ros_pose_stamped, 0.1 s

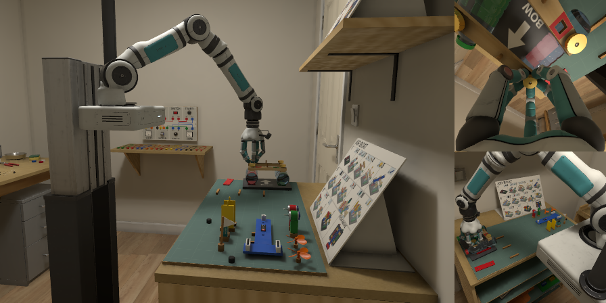R 533 338 979, 0 -1 -100, -99 11 0, 20, tips 0 -18 147, 17 -6 146, 11 14 146, -10 15 146, -17 -6 146. Base. Camera 600 -1149 1245, -12 98 -15, 99 12 1
pose: {position: {x: 0.5334, y: 0.3384, z: 0.9794}, orientation: {x: 0.666, y: -0.746, z: 0.003, w: 0.002}}
gripper: {position: 0.0199}
thumb: {thumb_x: 0.0000, thumb_y: -0.0178, thumb_z: 0.1467}
index: {index_x: 0.0171, index_y: -0.0057, index_z: 0.1462}
middle: {middle_x: 0.0109, middle_y: 0.0142, middle_z: 0.1460}
ring: {ring_x: -0.0101, ring_y: 0.0152, ring_z: 0.1463}
little: {little_x: -0.0173, little_y: -0.0055, little_z: 0.1463}
base: {forward: 0.0000, left: 0.0000, turn_left: 0.000}

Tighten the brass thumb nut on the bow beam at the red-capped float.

pose: {position: {x: 0.5339, y: 0.3384, z: 0.9799}, orientation: {x: 0.477, y: -0.879, z: 0.003, w: 0.003}}
gripper: {position: 0.0043}
thumb: {thumb_x: 0.0000, thumb_y: -0.0044, thumb_z: 0.1392}
index: {index_x: 0.0008, index_y: 0.0000, index_z: 0.1359}
middle: {middle_x: 0.0013, middle_y: 0.0017, middle_z: 0.1366}
ring: {ring_x: -0.0014, ring_y: 0.0007, ring_z: 0.1358}
little: {little_x: -0.0008, little_y: -0.0005, little_z: 0.1358}
base: {forward: -0.0001, left: -0.0001, turn_left: 0.000}
